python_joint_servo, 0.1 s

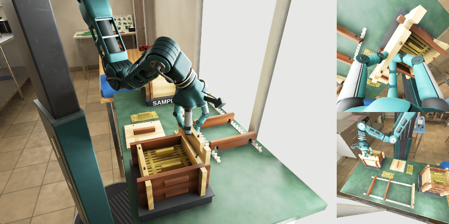R joints 94 25 98 39 -103 126, 117 -442 209, 0 -1 -100, -91 41 -1, 8, tips 0 -21 152, 7 4 148, -7 4 148. Torso joints 826. Base. Camera -263 -769 562, 58 64 -50, 73 -68 -2
arm.servo_j([1.640, 0.432, 1.718, 0.674, -1.802, 2.195])
arm.gripper.move(0.008)
arm.move_thumb(0.000, -0.021, 0.152)
arm.move_index(0.007, 0.004, 0.148)
arm.move_middle(-0.007, 0.004, 0.148)
torso.move(0.826)
base.move(0.000, 0.000, 0.000)

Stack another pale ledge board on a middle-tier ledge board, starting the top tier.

arm.servo_j([1.644, 0.426, 1.708, 0.650, -1.775, 2.212])
arm.gripper.move(0.000)
arm.move_thumb(0.000, 0.008, 0.137)
arm.move_index(-0.007, -0.004, 0.137)
arm.move_middle(0.007, -0.004, 0.138)
